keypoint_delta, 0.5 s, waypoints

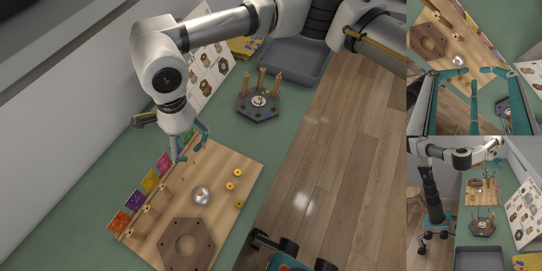R -87 521 273, 1 100 0, 26 0 97, 31, tips 0 -22 199, 19 11 199, -19 11 199. Base. Camera 706, -7 85 52, 100 8 0

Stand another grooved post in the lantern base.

R424529423512499502489500496t500501500i499500500m500500500 B500500500
